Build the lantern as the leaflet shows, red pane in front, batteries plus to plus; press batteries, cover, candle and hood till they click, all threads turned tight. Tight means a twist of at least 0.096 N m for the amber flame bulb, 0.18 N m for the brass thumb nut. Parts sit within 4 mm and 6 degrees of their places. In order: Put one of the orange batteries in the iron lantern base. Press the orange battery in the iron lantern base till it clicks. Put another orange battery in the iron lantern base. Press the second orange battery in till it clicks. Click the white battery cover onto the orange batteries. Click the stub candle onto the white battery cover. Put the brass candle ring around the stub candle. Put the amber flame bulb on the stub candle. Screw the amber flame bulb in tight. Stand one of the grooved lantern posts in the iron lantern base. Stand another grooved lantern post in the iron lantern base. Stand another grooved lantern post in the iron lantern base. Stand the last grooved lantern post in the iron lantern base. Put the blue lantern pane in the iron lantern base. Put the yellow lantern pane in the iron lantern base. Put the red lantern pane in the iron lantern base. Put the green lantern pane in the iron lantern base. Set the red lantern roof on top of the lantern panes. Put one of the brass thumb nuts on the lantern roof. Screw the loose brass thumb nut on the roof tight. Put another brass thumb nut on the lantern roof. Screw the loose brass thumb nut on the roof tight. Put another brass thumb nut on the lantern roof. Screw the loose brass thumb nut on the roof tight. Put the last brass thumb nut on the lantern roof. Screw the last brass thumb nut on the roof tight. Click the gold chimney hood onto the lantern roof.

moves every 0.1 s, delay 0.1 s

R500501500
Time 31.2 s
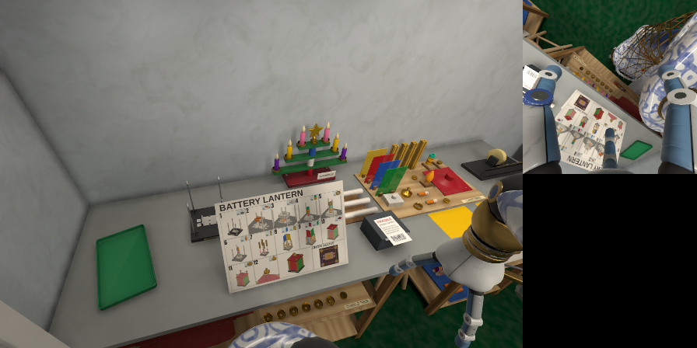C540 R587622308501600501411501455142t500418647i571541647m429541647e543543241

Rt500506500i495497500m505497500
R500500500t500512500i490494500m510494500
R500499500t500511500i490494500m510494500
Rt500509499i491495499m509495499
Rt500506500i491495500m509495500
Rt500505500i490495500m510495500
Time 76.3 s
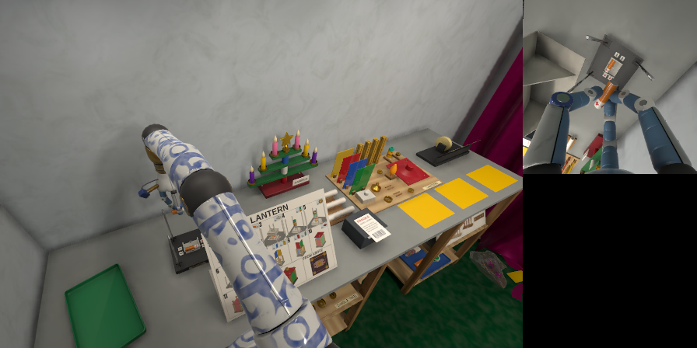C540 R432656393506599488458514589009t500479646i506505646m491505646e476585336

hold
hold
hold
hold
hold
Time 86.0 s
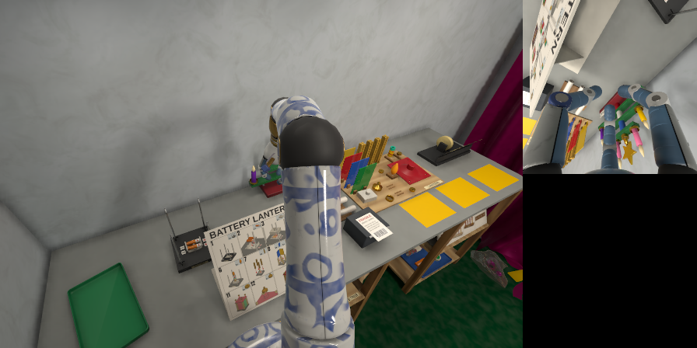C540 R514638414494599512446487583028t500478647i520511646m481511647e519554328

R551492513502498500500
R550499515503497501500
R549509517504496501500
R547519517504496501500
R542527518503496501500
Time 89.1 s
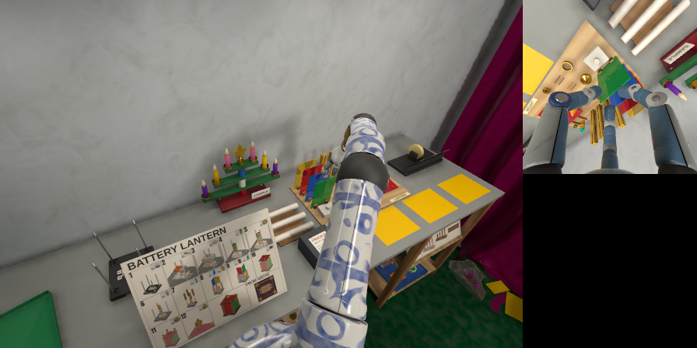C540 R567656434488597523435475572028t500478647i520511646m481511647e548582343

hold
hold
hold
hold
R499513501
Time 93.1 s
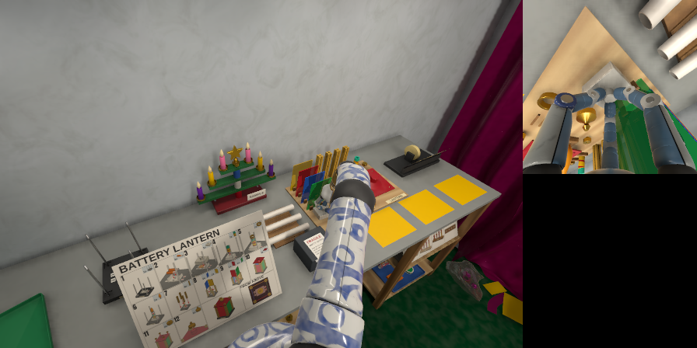C540 R566700435487596524435474572014t500484646i513507646m488508646e551604350

R500495500t500509496i489495494m512492493
R500486500t500511495i486493492m515491491
R500466500
R500448500t500512495
R500436500t500512494i485492492m515490491
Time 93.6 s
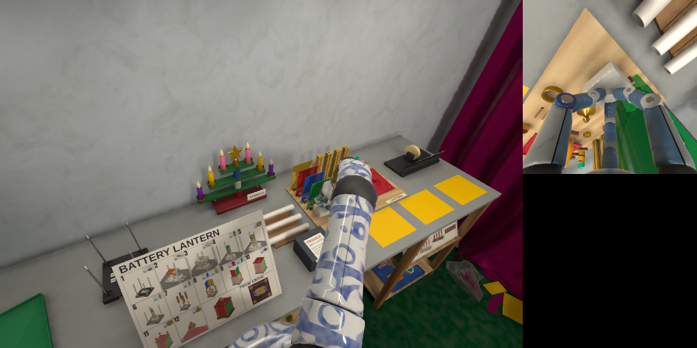C540 R566693435487596524435474572013t500485646i513507646m488507646e551599349

R500434500t500514493i483491490m517489489
R500433500t500515492i481490488m519487487
R497434499t500516492i481489488m520487487
R483441494m520487486
R467450488
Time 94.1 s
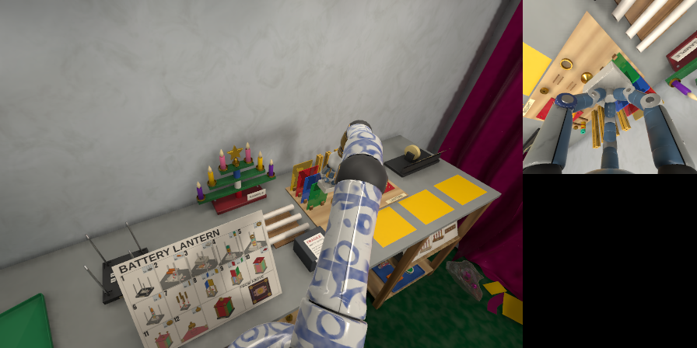C540 R565658435488596524435474572013t500485646i513507645m488507646e548582344

R452468481500499500500
R442485477
R437495476499499500500
R436497476
R437498476499499500500
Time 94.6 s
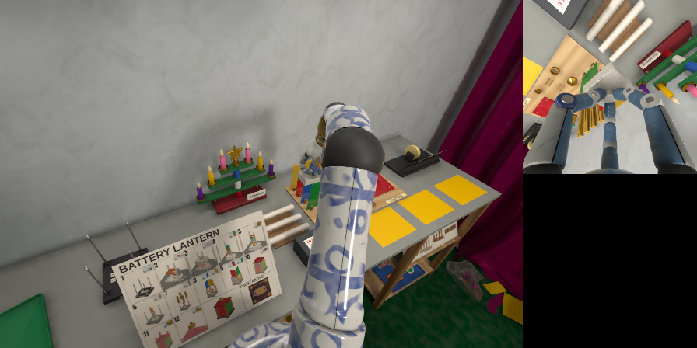C540 R540642425488596525435473571012t500485646i513507645m488507646e535560332

R438498476
R437497477499498500500
R437497477
R438498476
R438498476t500511494i487494493m513490492
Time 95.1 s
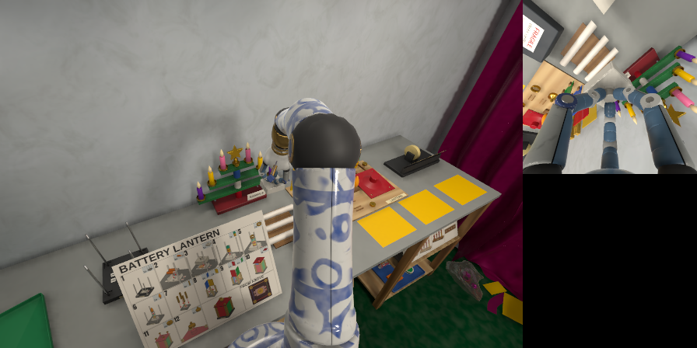C540 R506641412488596524433474570012t500485646i513507645m488507646e520550322

R438498477499499501500
R437498477t500512494
R438498477499499500500
R437498477500499500500
R437498477500498500500
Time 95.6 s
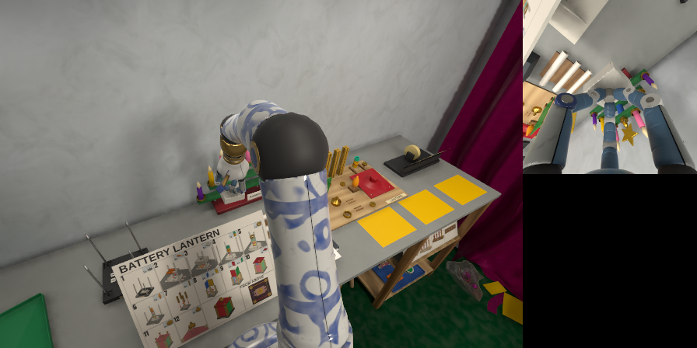C540 R473639399487596523432474569013t500485646i513507646m488507646e508547315

R438497476
R438498476
R437498477500499500500
R437498477
R438498477
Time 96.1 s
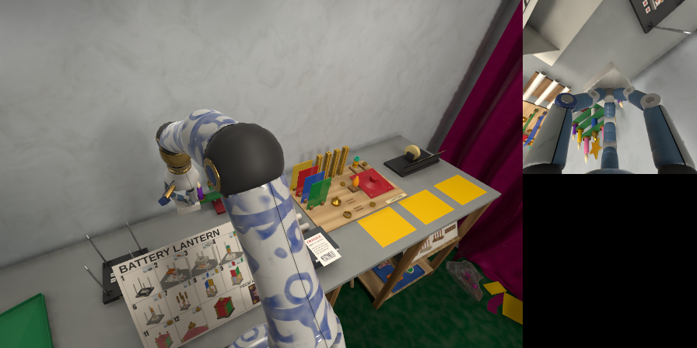C540 R439637386487597523431475568013t500485646i513507646m488507646e494549312

R438498477500499501500
R437498477
R437498477
R438500477501499500500
R441510478501498500500t500514493i486492492m516489490
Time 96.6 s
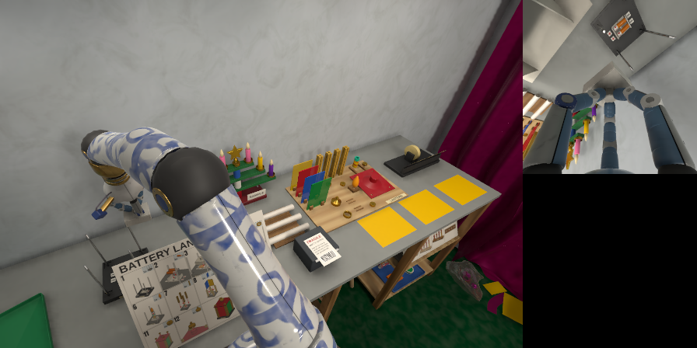C540 R405636374487597522430475567013t500485646i513507646m488507646e476558311

R447524480t500515492i484491490m518488488
R464543487t500517491i482490489m520487487
R482559494
R495567499
R500568500
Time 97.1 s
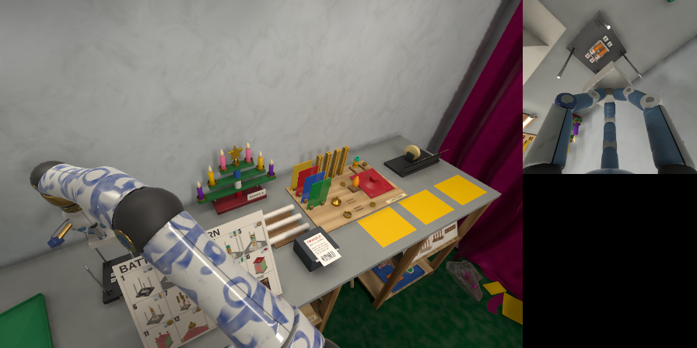C540 R382652365487597522429476566012t500485646i513507645m488507646e460575311

R502569500
R502566501
R502552501
R502535501
R502517501
